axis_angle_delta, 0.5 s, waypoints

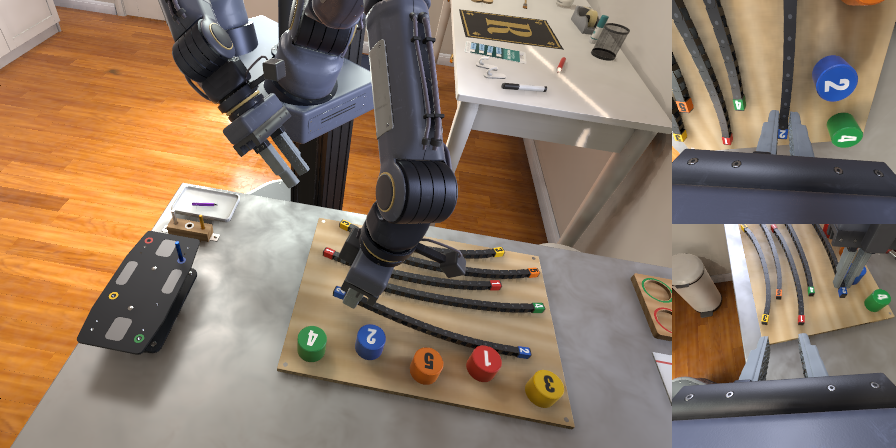R 307 402 114, -21 68 -70, 90 42 13, 33. L 366 600 41, 8 -19 -98, 93 38 0, 11. Camera 682 815 568, -54 -45 -71, -70 71 8

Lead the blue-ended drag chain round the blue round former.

right position: -3.0 8.6 -1.3; rotation: 0.43 0.46 -0.78 17.8
left position: -7.6 -2.3 3.4; rotation: -0.02 -0.02 -1.00 10.6; gripper: 0.0
